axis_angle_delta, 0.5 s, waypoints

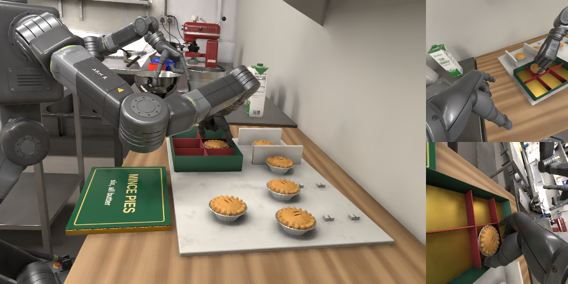R 441 -360 61, 33 10 -94, -28 96 0, 57, tips 15 -2 124, 15 96 125, 6 44 74, -10 40 66, -21 39 60. L 473 -54 200, -24 -35 -91, -83 56 1, 72, tips 16 12 123, 16 -106 124, 6 -44 75, -10 -40 66, -22 -39 60. Base. Camera -175 -1083 375, 61 72 -33, 78 -62 7

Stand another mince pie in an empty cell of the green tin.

right position: 6.3 -2.8 4.6; rotation: 0.01 0.00 -1.00 7.3; gripper: 6.4; thumb: 0.0 -0.6 0.0; index: 0.0 0.6 -0.1; middle: 0.0 0.0 -0.1; ring: 0.0 0.0 0.0; little: 0.0 0.0 0.0
left position: 0.0 0.0 0.0; gripper: 7.1; thumb: 0.0 0.0 0.0; index: 0.0 0.0 0.0; middle: 0.0 0.0 0.0; ring: 0.0 0.0 0.0; little: 0.0 0.0 0.0
base: 0.0 0.0 0.0
